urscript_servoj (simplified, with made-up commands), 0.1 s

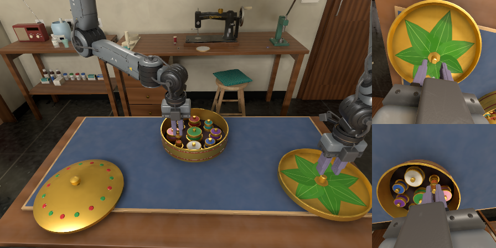R joints -8 15 -58 102 -12 -84 72, 177 4 97, 0 0 -100, 0 -100 0, 11. L joints 27 64 -70 81 -47 -17 95, 332 469 77, 0 0 -100, 0 -100 0, 34. Torso joints 622. Base. Camera 793 72 596, -80 -5 -60, -4 100 -3
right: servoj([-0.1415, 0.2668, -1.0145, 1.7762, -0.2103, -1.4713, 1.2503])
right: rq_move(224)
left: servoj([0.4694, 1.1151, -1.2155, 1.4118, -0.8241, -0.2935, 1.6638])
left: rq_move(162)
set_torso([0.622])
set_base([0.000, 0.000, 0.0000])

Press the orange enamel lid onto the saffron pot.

right: servoj([-0.1230, 0.2641, -1.0337, 1.7147, -0.1987, -1.4210, 1.2552])
right: rq_move(254)
left: servoj([0.4649, 1.0973, -1.2189, 1.3837, -0.8116, -0.2904, 1.6500])
